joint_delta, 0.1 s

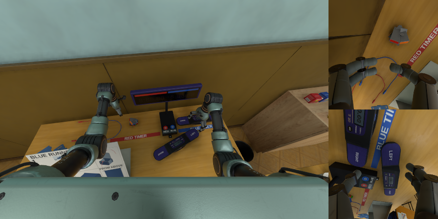R joints 17 4 87 18 -111 154, 479 -213 130, -13 22 -97, -87 -50 0, 101, tips 0 -60 146, 12 59 147, -12 59 147. L joints 30 11 69 8 -99 29, 571 326 136, -1 2 -100, -84 -54 0, 24, tips 0 21 130, 12 -20 130, -12 -20 130. Torso joints 819. Base. Head 0 55. Camera 127 -2 810, 57 0 -82, 0 -100 0

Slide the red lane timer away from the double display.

R454473544474503502501t500500499i500500500m500500500 L499501501501500500501t500500500i500500500m500500500 B500500500
